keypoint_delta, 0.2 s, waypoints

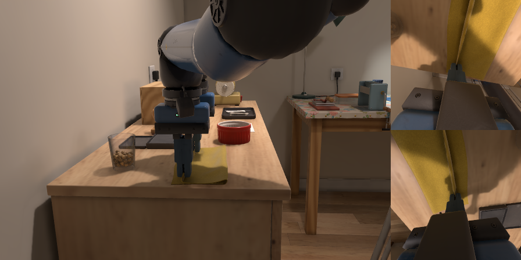R -8 214 778, 0 100 0, -100 0 9, 2. L -27 213 615, 0 100 0, 100 1 -9, 2. Camera 236, -1 22 98, 100 3 0

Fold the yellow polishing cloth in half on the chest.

R499500500526500499476500503 L500500500524501496474501502
